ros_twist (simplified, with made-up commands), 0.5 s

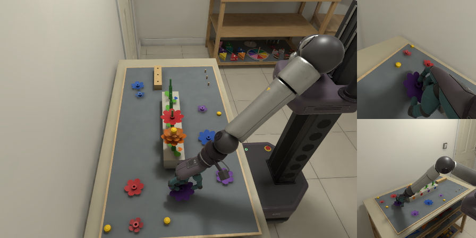R 582 406 40, 6 18 -98, 100 4 7, 26, tips 16 18 107, 16 75 108, 6 43 67, -10 41 60, -22 40 54. Base. Camera 646 812 819, -6 -69 -72, -100 6 2

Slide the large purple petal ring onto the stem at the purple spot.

twist: {linear: {x: 0.010, y: -0.082, z: 0.216}, angular: {x: 0.00, y: 0.00, z: -0.10}}
gripper: {position: 0.011}
thumb: {thumb_x: 0.000, thumb_y: 0.000, thumb_z: 0.000}
index: {index_x: 0.000, index_y: 0.000, index_z: 0.000}
middle: {middle_x: 0.000, middle_y: 0.000, middle_z: 0.000}
ring: {ring_x: 0.000, ring_y: 0.000, ring_z: 0.000}
little: {little_x: 0.000, little_y: 0.000, little_z: 0.000}
cmd_vel: {linear: {x: 0.000, y: 0.000}, angular: {z: 0.000}}
